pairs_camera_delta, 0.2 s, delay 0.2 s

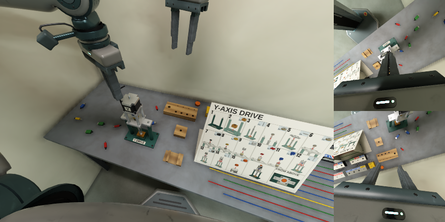R 56 -242 475, -1 64 76, -73 -53 44, 60. L -168 -54 423, 0 64 77, -73 -53 44, 3. Base. Head 9 50. Camera 1397, 0 -64 -77

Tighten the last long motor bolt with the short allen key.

R: position x=+0 y=+0 z=+0 | L: position x=+2 y=+0 z=-1 rotation rx=+0.2 ry=-38.8 rz=-46.6 grip=-3 | base forward=+0 left=+0 turn_left=+0.0 | head pan=+0.0 tilt=-0.1
